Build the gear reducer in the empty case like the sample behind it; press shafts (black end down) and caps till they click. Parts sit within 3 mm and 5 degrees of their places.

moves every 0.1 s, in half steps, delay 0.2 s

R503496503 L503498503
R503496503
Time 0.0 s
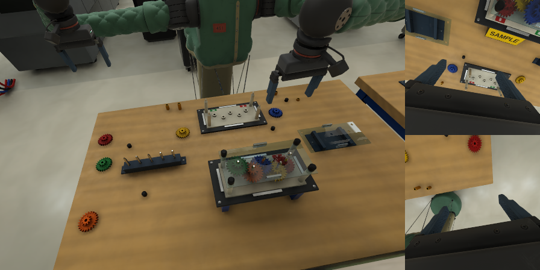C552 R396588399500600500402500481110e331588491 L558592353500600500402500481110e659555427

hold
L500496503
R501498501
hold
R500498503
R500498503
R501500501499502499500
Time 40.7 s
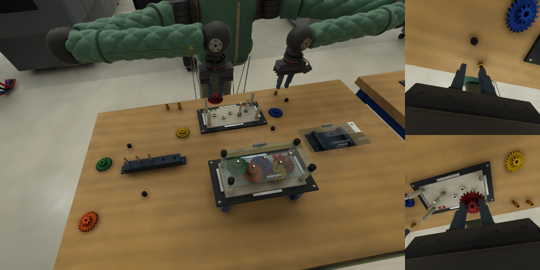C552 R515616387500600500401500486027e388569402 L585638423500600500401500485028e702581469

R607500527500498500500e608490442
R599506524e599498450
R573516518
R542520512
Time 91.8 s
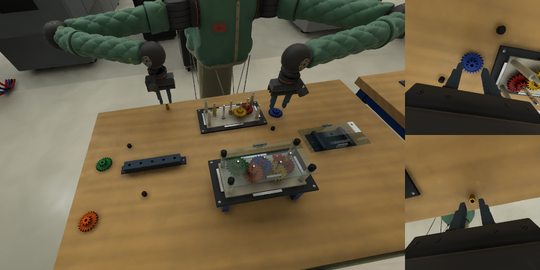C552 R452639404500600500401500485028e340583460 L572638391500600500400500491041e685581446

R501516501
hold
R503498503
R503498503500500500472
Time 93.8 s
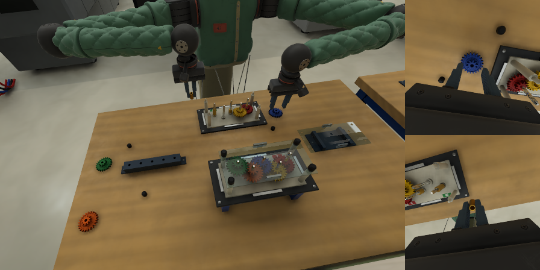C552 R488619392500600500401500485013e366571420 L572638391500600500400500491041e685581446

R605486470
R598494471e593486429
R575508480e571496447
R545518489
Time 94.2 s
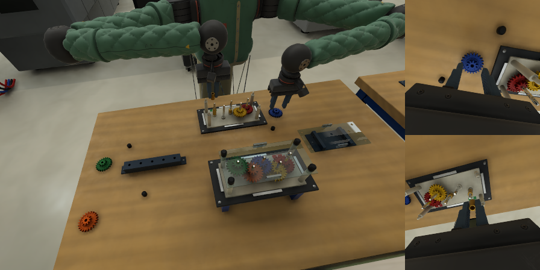C552 R509617385500600500401500485013e385568404 L572638391500600500400500491041e685581446

R517516497
R504504501
hold
hold
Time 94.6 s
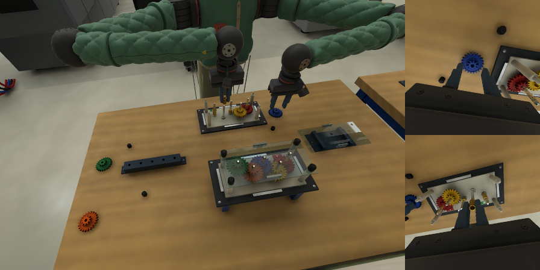C552 R515620384500600500401500485013e390568400 L572638391500600500400500491041e685581446

R500508503
R500518503
R499530501
R500540500
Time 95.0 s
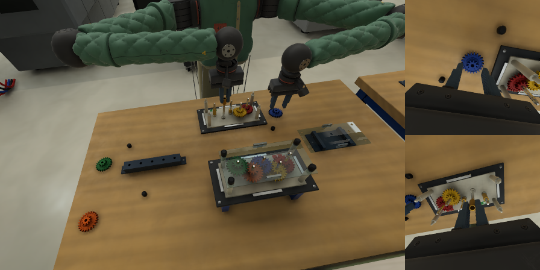C552 R515622384500600500401500485013e390569400 L572638391500600500400500491041e685581446

R501556501
R501564501 L501500501
R500558503e506526494 L501510501
R500540503e504516496 L500522503
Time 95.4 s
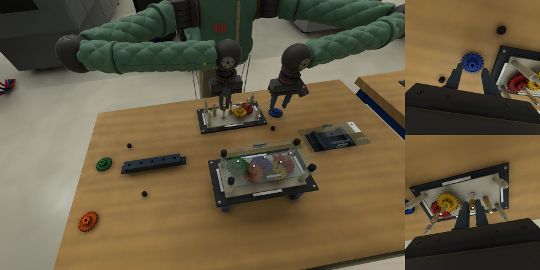C552 R515634383500600500401500485013e390575399 L572638391500600500400500491041e685581446

R500518503e504516496 L500528503
Re504514496 L500526503
L500516503
hold
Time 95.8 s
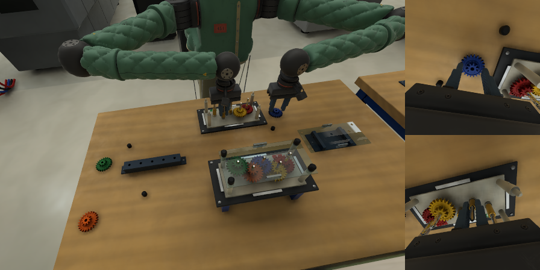C552 R515638384500600500401500485013e390577399 L572644391500600500400500491041e685583446

L501498501
R501498501500500500511 L501496501499500501460
hold
hold
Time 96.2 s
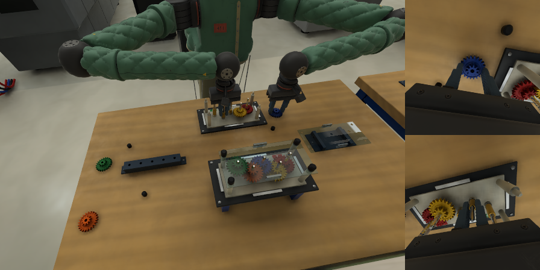C552 R515638384500600500401500485013e390577399 L572644391500600500400500491041e685584446

hold
R500496503
hold
L500498503
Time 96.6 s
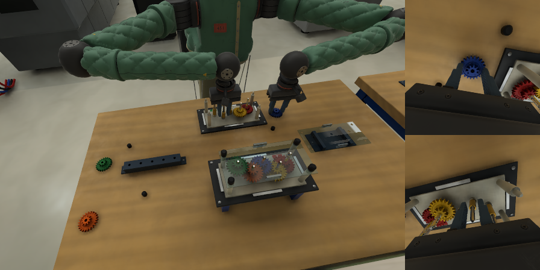C552 R515638384500600500401500485024e390577399 L572644391499600500400499491027e686584446

hold
R501494501 L500494503
R501474501 L500474503
R500446503 L499448501
R500414503e501462501 L487418501
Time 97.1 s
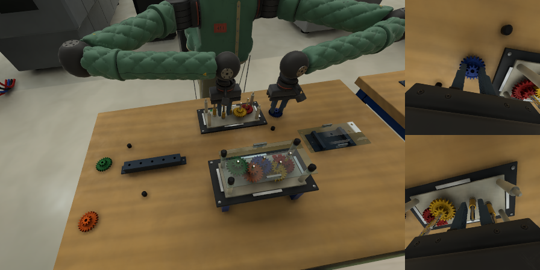C552 R515637383500600500401500485024e390577399 L572643391499600500400499491027e686583446

R496396499500500500516 L472404503e473452476
R480394483 L446408502
R458408466 L424424499
R435432446 L401450499
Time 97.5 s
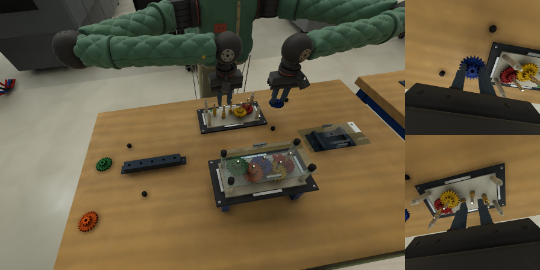C552 R513616381500600500401500485040e389568401 L565624391499600500400499491027e681574443

R421456431 L391466498501498499500
R416476426e459506532 L387474499e405480426
R416490426e463508528 L388478500e407482434
R419496426e467514527 L391486503499498501500e409488438
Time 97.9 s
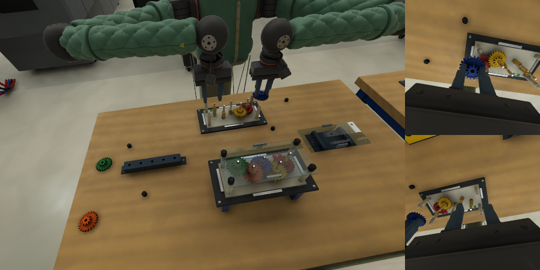C552 R499608369500600500401500485040e380566408 L545618390500600501400501490027e665568428

R419502426e473518521 L397498503
R419508426e474520520 L426514499
R416512423e480516517 L456524501
R419516426 L484518501
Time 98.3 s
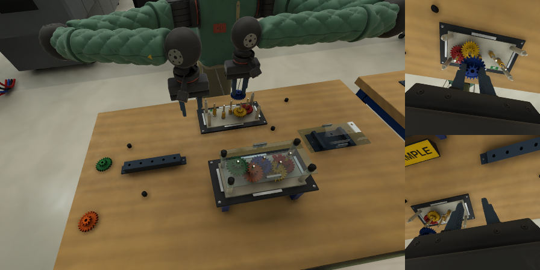C552 R481609353501600500401501485040e372569415 L525618390500600500401500489027e648566418

R422514429
R419516428
R417520427
R417522427e500516497
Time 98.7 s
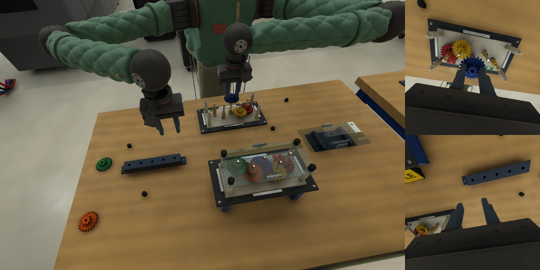C552 R464613337500600500401500485040e368572418 L523620390500600500401500489027e646567417

R419522426e504512493
R420522427e509512489
R422524429e513514485
R420522427e517514480
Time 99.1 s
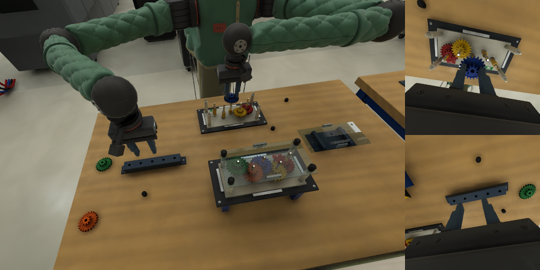C552 R445619320500600501401500485040e367574419 L523620390500600500401500489027e646567416

R422522426e520510480
R422524429
R420526427
R422526426
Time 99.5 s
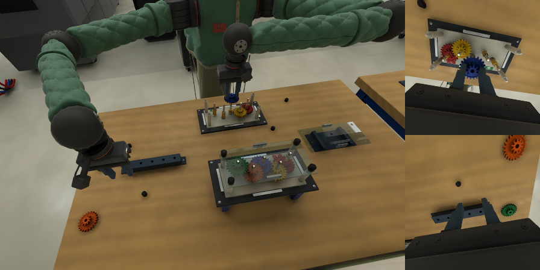C552 R428625304500600501401500485040e369576417 L523621390500600500401500489027e646568417

R424530429e541516459
R424534431e544516459
R429536436e548516458
R448536450
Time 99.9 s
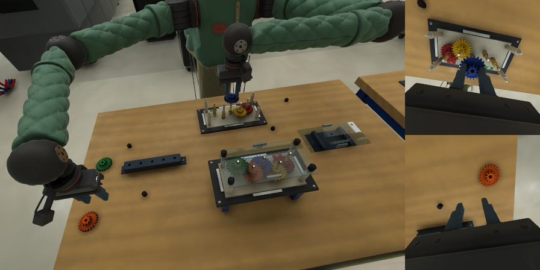C552 R411632289500600501401501485040e374578412 L523620390500600500401500489027e646567417

R469530469
R490518487
hold
hold
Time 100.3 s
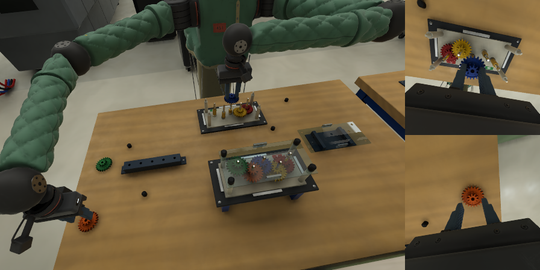C552 R405638283500600500401500485040e378581408 L523621390500600500401500489027e646567417

hold
hold
R501496501
hold
R501494501
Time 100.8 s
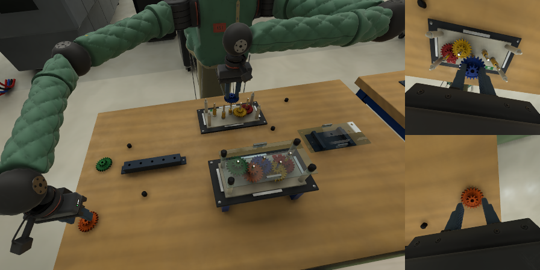C552 R405638283500600500401500485040e378581408 L523620390500600500401500489027e646567417

hold
R503494503
hold
hold
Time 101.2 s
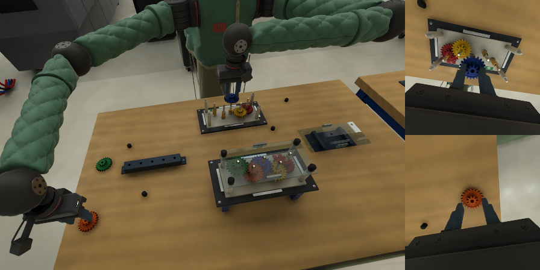C552 R405638283500600500401500485040e378581408 L523620390500600500401500489027e646567417

L501506501
L503518503
L503528503
L501532501
L501540501
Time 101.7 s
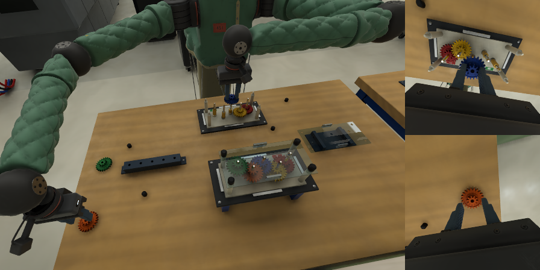C552 R405638283500600500401500485040e378581408 L523623390500600500401500489027e646569416

R503498503 L501546501
R501508504 L501540504
R501522504 L500524503
R501526504 L500508503
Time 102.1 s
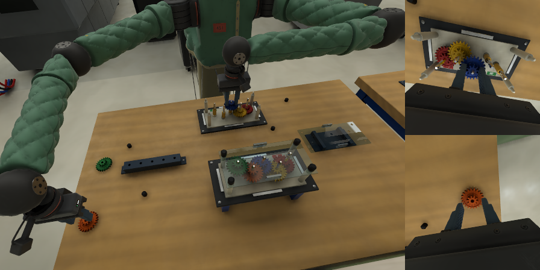C552 R405639283500600500401500485040e378581408 L523633390500600500401500489027e646574416

R503524503
R503514503 L503500503
hold
hold
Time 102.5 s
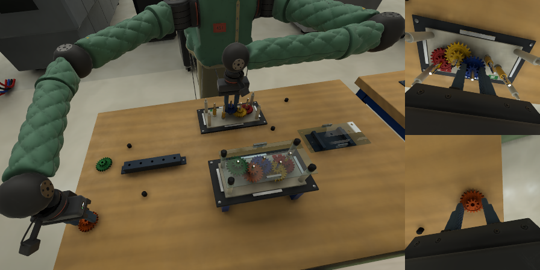C552 R405644283500600500401500485040e378584408 L523634390500600500401500489027e646575416

R500494503500498500460 L503500503500500500510
L503500503500500500508
hold
hold
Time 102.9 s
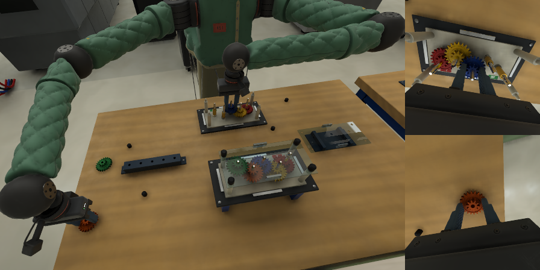C552 R405644283500600500401500484027e378584408 L523634390499600500401499489027e646575416

hold
hold
R503492503 L501492501
R506474506 L500470503
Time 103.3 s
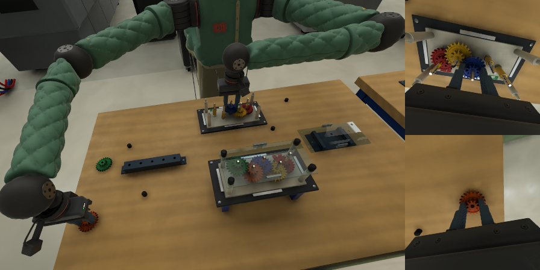C552 R405644283500600500401500484027e378584408 L523635390500600500401500489035e646575416

R511452511 L500444503
R532438533499502501500e499482501 L504414501500498500500
R556438554e489478511 L513396499499494499540
R571446567500502500500 L535400490500482500540
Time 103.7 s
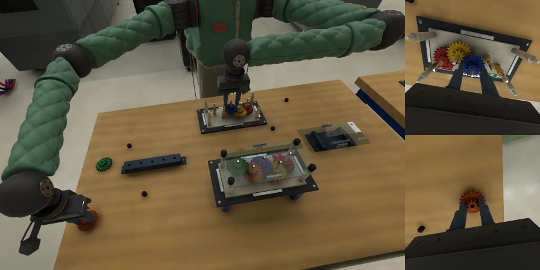C552 R408637285500600500401500484027e376581410 L523625389500600500401500489035e646570416

R578458571501502499500 L560422481500472500540
R583468573 L575452471500464500540
R586472576501502499500e491496508 L579478470500462500536e546492530
R583476576e493494507 L579498470500460500500e546502530
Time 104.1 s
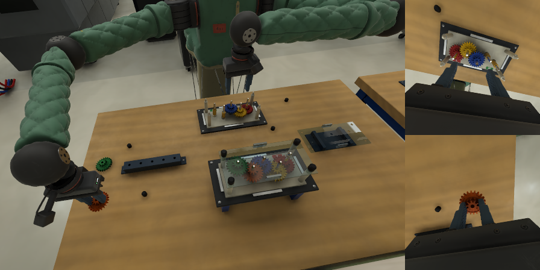C552 R421629297499600499401499486027e370578415 L531610386500600500403500475084e654563422

R581476577501502499500 L579506470500460500500e546508530
R581478577 L578512471500460500500
R584480577501502499500 L578512471500460500500
R587482577 L579516472500460500500
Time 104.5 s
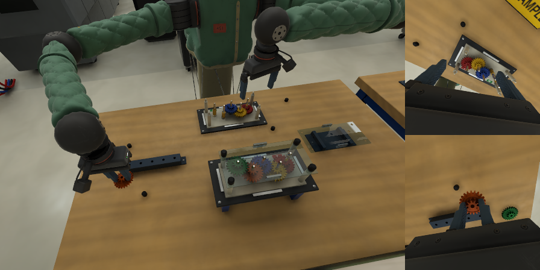C552 R437625312500600499401500487027e367576419 L547610380500600500414500449110e665563429

R583484576501502499500e510496490 L579516472499462499500
R583484576500504500500 L579516470499462499500
R584484577 L579514470500460500500
R584484577 L578514471500460500500e532512527
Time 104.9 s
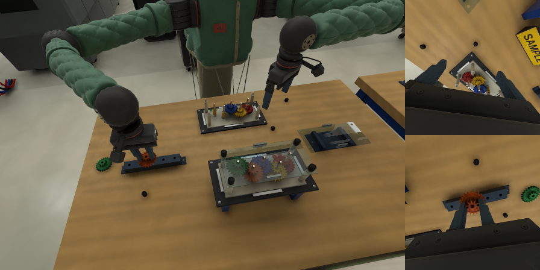C552 R456622330500600499401500489027e366575420 L565614372500600500434500425110e674565437

R583486576501502499500 L578516471500460500500
R581486574 L578516471499462499500
R583488576503502500500e529494472 L578518471499462499500
R584488577503502500500e536486468 L581518471500460500500
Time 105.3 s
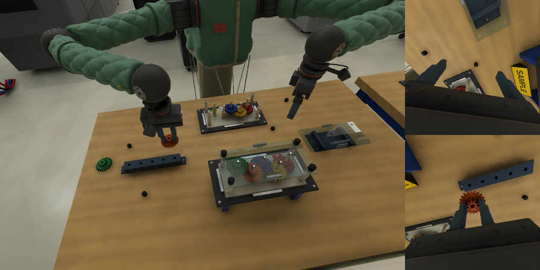C552 R473619345500600499400500491027e369574417 L581618366500600500458500409110e681567443

R584486577500502500500 L579520472500460500500
R584488577500502500500 L579522472500460500500
R583490576501502499500 L575524471499462499500
R584492577501502499500 L579530470497460500500e514516514
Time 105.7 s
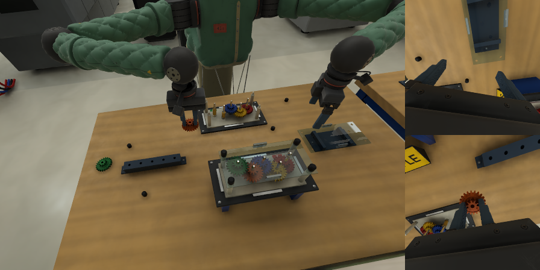C552 R490617360499600499400499492027e375571412 L597622360500600501485501401110e687570449

R583496576500502500500 L574534472497462500500
R580500576500502500500e557488458 L558534479500472500500
R576506571 L538534488500482500500
R557512556501502499500 L517520495500490500500
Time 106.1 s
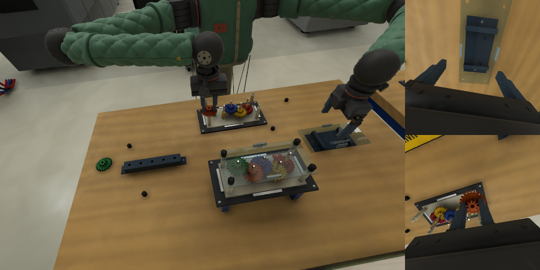C552 R504617373499600499400499493027e384569405 L611628354500600500509500400110e691573454

R535518536 L504504499
R515512519
R504502507
hold
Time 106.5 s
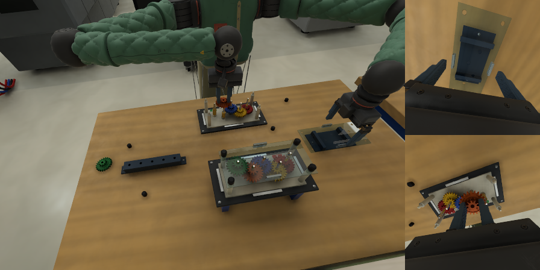C552 R515620383500600500400500495027e390569400 L615633353500600500515500401110e691575454

hold
hold
hold
R497498503
L497496503
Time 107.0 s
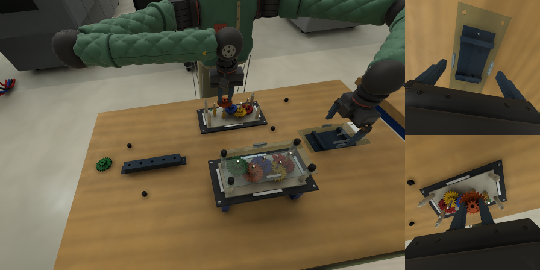C552 R515620383500600500400500494027e390569400 L614632353500600500515500401110e691574454

R497498503
R499498501
hold
hold
R500506503
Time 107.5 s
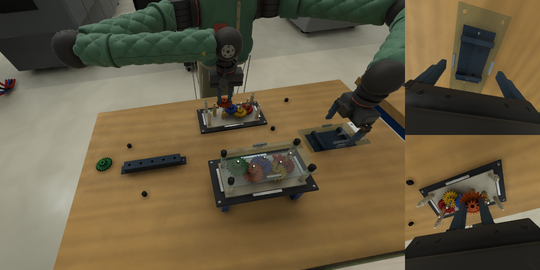C552 R515620383500600500400500494027e390569400 L614632353500600500515500401110e691574454

R500516503
R499522501
R499526501
R499532501
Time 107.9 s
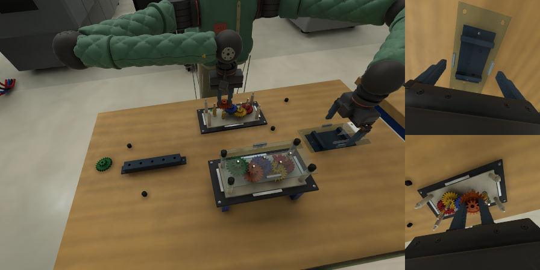C552 R515624383500600500400500494027e390571400 L614632353500600500515500401110e691574454

R500536503
R499532501e509516494
R500522503
R499508501
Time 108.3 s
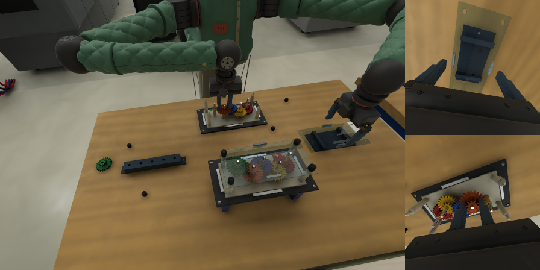C552 R515632383500600500400500494027e390574400 L614632353500600500515500401110e691574454

R500502503499500501510
R499498501499500501508
hold
hold
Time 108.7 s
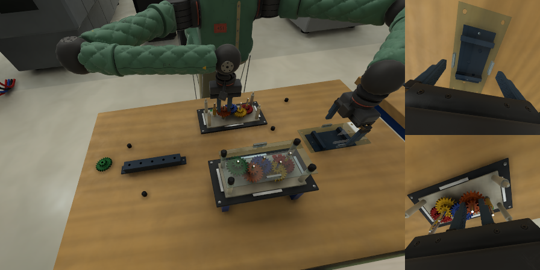C552 R515632384499600500400499494036e390574400 L614632353500600500515500401110e691574454

R501494501
R501472501
R499446501
R494416500
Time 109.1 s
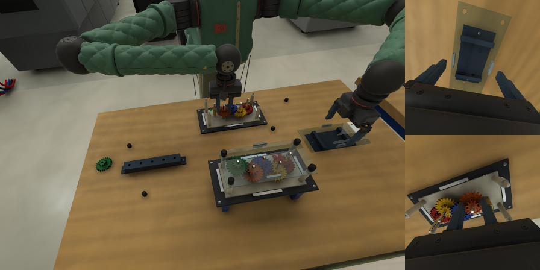C552 R515631383499600500400499494035e390574400 L614632353500600500515500401110e691575454

R486398497500500500506e494460508
R465392487e480460520
R442410478e463472531
R418436468501498499500e450492541
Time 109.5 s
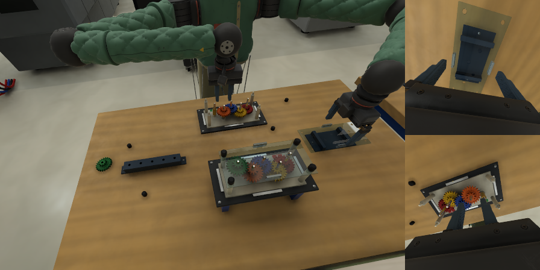C552 R512612382499600499400499494041e388565403 L614632353500600500515500401110e691574454

R404460459e437508547
R394482455500498500500e437516550
R393496454499498501500
R396510457499498501500
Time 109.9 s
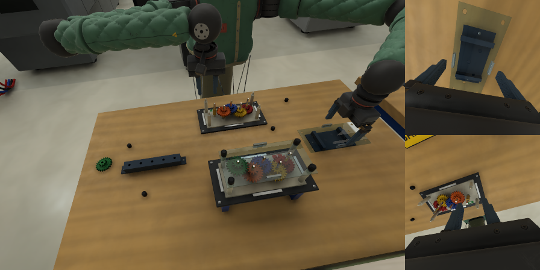C552 R493603374500600500400500493041e374565413 L614632353500600500515500401110e691575454

R394516455500498500500
R397522455500498500500
R399526457499496501500e459524543
R399530457e463520542
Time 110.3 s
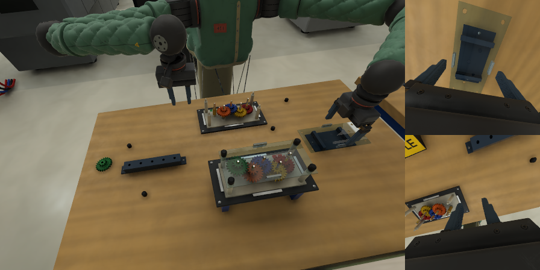C552 R472606364501600500400501492041e362571425 L614632353500600500515500401110e691575454

R400528458499498501500e471516536
R403532458
R401532457500498500500
R401534457
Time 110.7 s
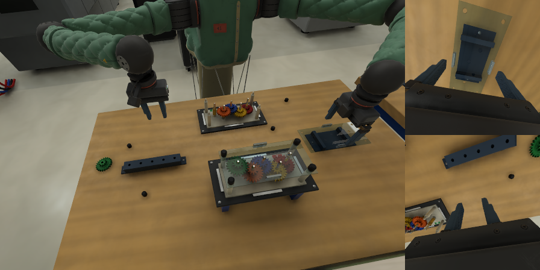C552 R448614354500600500401500490041e354575435 L614632353500600500515500401110e691575454

R403534458499498501500
R400534458499498501500e487514518
R401536459499496501500e490510515
R404538459e491506514
